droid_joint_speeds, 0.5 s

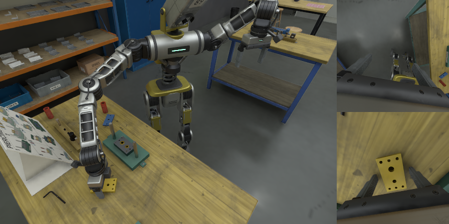R joints 73 52 -92 49 -88 71 -77, 513 -477 16, 0 0 -100, -96 28 0, 86. L joints -22 133 48 108 133 -93 45, 354 238 390, 0 0 -100, 0 -100 0, 110. Torso joints 482. Base. Camera 958 -354 776, -70 25 -67, 33 95 1

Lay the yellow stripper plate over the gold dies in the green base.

[0.00, -0.01, 0.00, -0.02, 0.00, 0.00, -0.01, 0.58, 0.00, 0.00, 0.00, 0.00, 0.00, 0.00, 0.00, 0.00, 0.000, 0.000, 0.000, 0.000]
